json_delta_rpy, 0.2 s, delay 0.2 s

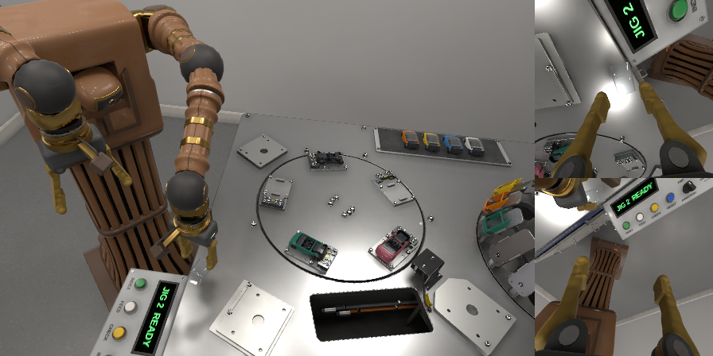R 481 -107 257, 0 0 -100, 0 -100 0, 100. L 586 24 60, -1 0 -100, -89 -46 1, 48. Camera 1003 -131 726, -55 45 -70, 60 80 3

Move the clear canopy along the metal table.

{"left": {"position": {"x": -0.4, "y": -0.5, "z": -14.4}}}
